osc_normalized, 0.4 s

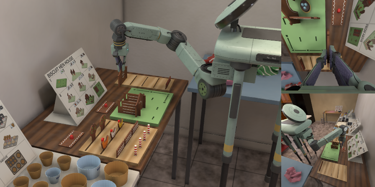R 731 -32 197, 1 -18 -98, 100 4 1, 6. Base. Camera 57 1610 926, 29 -85 -45, -95 -33 1

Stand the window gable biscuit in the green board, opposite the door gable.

[-0.227, 0.530, 0.114, 0.005, -0.001, -0.013, 0.87, 0.000, 0.000, 0.000]
